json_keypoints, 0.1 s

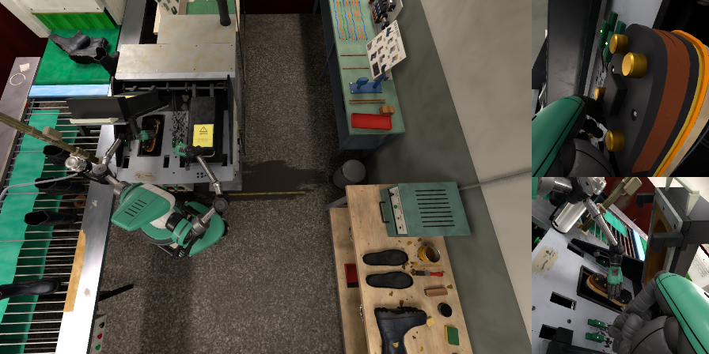R 450 67 1193, 6 25 -97, -26 94 23, 0, tips 21 44 80, 18 47 124, 6 44 74, -10 40 66, -22 39 59. L 498 624 818, 54 27 -80, -48 88 -3, 89, tips 17 7 124, 21 -98 126, 6 -98 125, -12 -93 122, -27 -92 108. Base. Camera 280 -631 2448, 24 13 -96, 51 -86 1
{"right": {"points": [442.2, 37.2, 1308.9, 452.3, 58.1, 1190.8, 447.0, 76.8, 1195.3], "thumb": [21.1, 43.9, 80.3], "index": [17.6, 46.6, 124.2], "middle": [6.3, 43.8, 74.5], "ring": [-9.9, 39.9, 66.3], "little": [-22.4, 38.8, 59.5]}, "left": {"points": [433.9, 591.6, 914.0, 471.9, 671.5, 816.2, 524.7, 575.9, 819.7], "thumb": [17.3, 6.5, 123.9], "index": [20.6, -97.7, 125.6], "middle": [6.0, -97.8, 125.3], "ring": [-11.8, -93.1, 121.5], "little": [-26.9, -92.0, 108.1]}, "base": [0.0, 0.0, 0.000]}

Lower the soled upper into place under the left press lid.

{"right": {"points": [442.2, 37.3, 1309.1, 452.4, 58.1, 1190.9, 447.1, 76.9, 1195.5], "thumb": [21.8, 43.9, 80.3], "index": [17.5, 48.0, 124.9], "middle": [6.3, 43.8, 74.4], "ring": [-9.9, 39.9, 66.2], "little": [-22.3, 38.9, 60.1]}, "left": {"points": [433.5, 591.4, 912.8, 469.9, 673.5, 814.8, 525.0, 573.2, 818.1], "thumb": [16.3, 10.0, 123.4], "index": [20.5, -102.7, 125.1], "middle": [5.5, -103.3, 125.3], "ring": [-11.8, -99.5, 121.5], "little": [-27.5, -99.3, 104.6]}, "base": [-0.2, -0.1, 0.000]}
